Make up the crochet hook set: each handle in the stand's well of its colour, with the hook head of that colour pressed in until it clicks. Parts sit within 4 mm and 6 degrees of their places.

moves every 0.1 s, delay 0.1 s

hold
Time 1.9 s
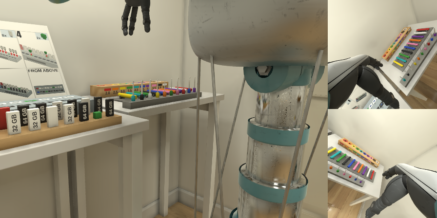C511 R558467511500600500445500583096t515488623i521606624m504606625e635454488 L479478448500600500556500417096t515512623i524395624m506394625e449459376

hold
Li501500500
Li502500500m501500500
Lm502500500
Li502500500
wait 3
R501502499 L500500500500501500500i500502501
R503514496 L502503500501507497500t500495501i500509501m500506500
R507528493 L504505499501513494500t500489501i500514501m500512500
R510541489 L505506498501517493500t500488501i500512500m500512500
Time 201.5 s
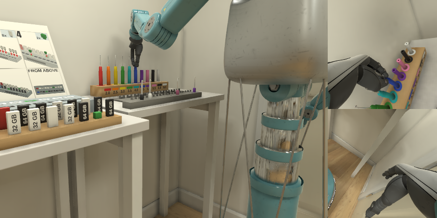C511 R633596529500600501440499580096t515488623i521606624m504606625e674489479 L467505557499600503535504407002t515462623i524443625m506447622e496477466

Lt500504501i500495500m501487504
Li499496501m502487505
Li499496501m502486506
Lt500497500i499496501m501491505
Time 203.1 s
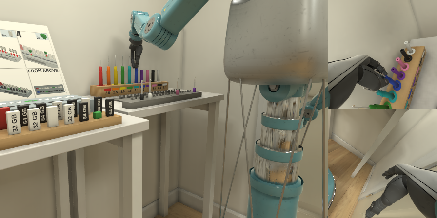C511 R633596529500600501440499580096t515488623i521606624m504606625e674489479 L467507557499600503536503407004t515459623i524436626m506443625e496477466

Li499507498
L500501500t501496499i499504499m500501500
L500504500t500501500i500501500m500499500
L500505500i500499500m500498500
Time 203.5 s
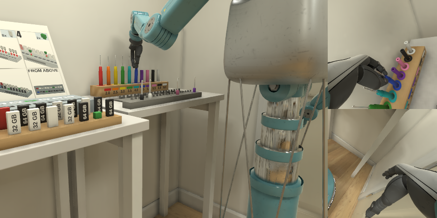C511 R633596529500600501440499580096t515488623i521606624m504606625e674489479 L467507557499600503536503407002t515458623i524436625m507446623e496477466

Lt500502500i500498500m500497500
L500495500t500502500i500497500m500496501
L500484500500502500500t500503500i500497500m500496501
L501469500500504500500t500509500i500496500m500493501
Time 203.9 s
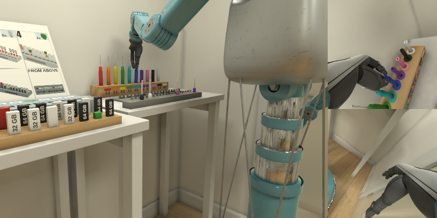C511 R633596529500600501440499580096t515488623i521606624m504606625e674489479 L467506557499600503535503406008t515460623i524433626m506442624e496477466

L503458498499504500500t500509501i500498500m500494501
L513459494499504500500t500508501i500501500m500495501
L529475488499504499500i500503500
L541493483499504499500i500504500
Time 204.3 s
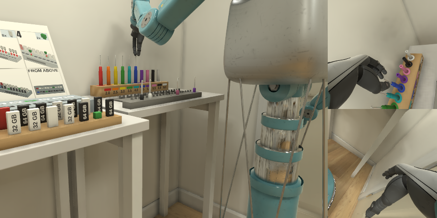C511 R633596529500600501440499580096t515488623i521606624m504606625e674489479 L471491555499600502530503404021t514469624i524432626m506436625e493473468

L547506482499504500500t501502500
L549513482499504500500i500501500
L549515482499504499500
L548515482499504499500
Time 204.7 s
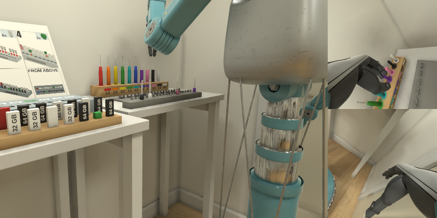C511 R633596529500600501440499580096t515488623i521606624m504606625e674489479 L490493547499600502524502403022t515472624i524435626m506435625e497481462

L548514482500504499500
L548515482499504499500
L548516483499504500500
L547518483499505500500
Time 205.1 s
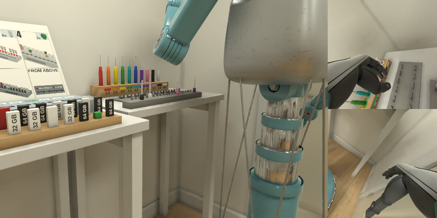C511 R633596529500600501440499580096t515488623i521606624m504606625e674489479 L510499540500600501519501402022t515472624i524435626m506435625e504489456

L546519483499505499500
L542520484499504499500
L534518486500504500500
L524515489500504500500
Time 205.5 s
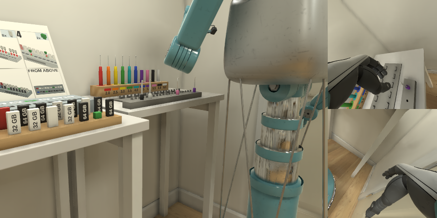C511 R633596529500600501440499580096t515488623i521606624m504606625e674489479 L528507533500600500513500401022t515472624i524435626m506435625e513495450

L514511492499504499500
L507507496499503499500
hold
hold
